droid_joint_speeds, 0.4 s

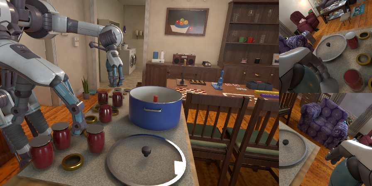R joints 16 68 13 110 63 -74 15, 601 -562 264, 0 0 -100, 100 0 0, 119, tips 21 -14 152, 34 130 154, 9 130 155. L joints 96 44 -92 123 58 -57 40, 577 -8 208, -1 1 -100, -68 73 1, 39, tips 22 -29 153, 33 -86 154, 9 -90 155. Torso joints 531. Base. Camera 838 -847 442, -13 94 -32, 99 15 4

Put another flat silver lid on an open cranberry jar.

[-0.01, 0.00, 0.00, 0.01, 0.00, 0.00, 0.01, 0.00, 0.000, 0.000, 0.000, 0.000, 0.000, 0.000, 0.000, 0.000, 0.000, -0.09, -0.26, -0.03, -0.13, -0.18, -0.03, 0.15, 0.80, 0.000, 0.000, 0.000, 0.000, 0.000, 0.000, 0.000, 0.000, 0.000, 0.001, 0.000, 0.000, 0.000]
